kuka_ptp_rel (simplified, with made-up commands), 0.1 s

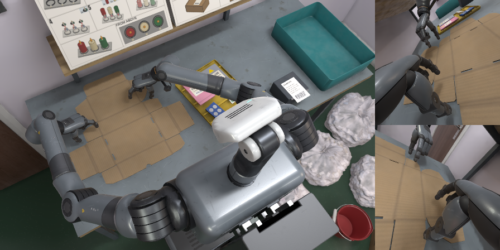R joints 47 22 -48 67 74 -46 -29, 649 27 47, -1 20 -98, 48 86 17, 50, tips 17 1 124, 28 92 125, 6 44 75, -13 40 67. L joints 31 41 -16 62 92 -78 -73, 601 303 39, -2 -19 -98, -32 93 -17, 51, tips 17 -1 124, 28 -91 125, 6 -44 75, -13 -40 67. Torso joints 657. Base. Camera -56 227 1189, 37 -24 -90, -50 -87 3

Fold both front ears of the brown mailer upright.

R: PTP_REL {A1 0.67, A2 -1.23, A3 0.29, A4 -2.89, A5 0.97, A6 0.34, A7 -1.82}
R: GRIP(49.9)
L: PTP_REL {A1 0.48, A2 -0.60, A3 -0.17, A4 -1.62, A5 -0.07, A6 0.18, A7 -1.17}
L: GRIP(50.7)
